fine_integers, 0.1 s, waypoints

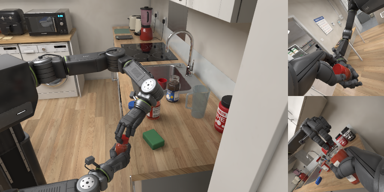R 475 224 133, -66 75 -1, 75 66 0, 0, tips 21 37 99, 21 53 102, 5 27 80, -5 26 78, -23 41 92. L 505 211 187, -5 -32 -95, 0 95 -32, 29, tips 20 -18 104, 19 -61 105, 4 -60 105, -9 -36 47, -18 -35 43. Camera 875 -180 680, -50 70 -51, 81 58 0
47504,22444,13348,-6679,-14777,-6664,0,2109,3652,9868,2103,5253,10173,531,2702,8040,-477,2556,7835,-2269,4053,9195,50467,21136,18742,-165,-30491,4963,2948,1975,-1808,10420,1863,-6074,10519,393,-5957,10493,-856,-3595,4723,-1807,-3473,4305

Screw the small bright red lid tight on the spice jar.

47619,22289,13418,-6587,-14716,-6528,0,1957,5152,9159,2074,4968,10115,563,2397,7464,-282,2235,7159,-2086,3869,9116,50399,21077,18759,-1717,-30561,5053,1435,894,-5502,8809,1757,-4065,9843,415,-4186,9800,-793,-3467,4731,-1735,-3352,4403
